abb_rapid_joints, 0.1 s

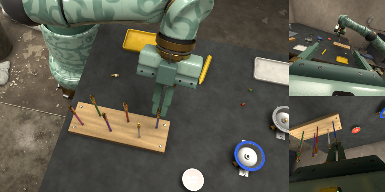R joints 133 -3 -100 45 122 -127 141, 733 -100 141, 36 -47 -81, 81 59 2, 7. L joints -48 72 101 141 141 -35 173, 455 259 240, 67 -74 -10, -74 -67 6, 110. Torso joints 104. Camera 861 -238 627, -32 24 -92, 60 80 0
T_ROB_R: MoveAbsJ [133.3,-3.2,-100.2,45.1,121.5,-127.0,140.8], vmax, fine, tool0;
T_ROB_R: g_MoveTo 7.0;
T_ROB_L: MoveAbsJ [-48.4,72.4,101.3,141.1,141.1,-35.3,172.6], vmax, fine, tool0;
T_ROB_L: g_MoveTo 110.0;
Set_torso [103.6];

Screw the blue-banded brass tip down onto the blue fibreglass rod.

T_ROB_R: MoveAbsJ [133.0,6.1,-95.9,61.2,114.3,-119.9,130.7], vmax, fine, tool0;
T_ROB_R: g_MoveTo 14.0;
T_ROB_L: MoveAbsJ [-48.5,72.5,101.6,141.2,140.7,-35.2,173.1], vmax, fine, tool0;
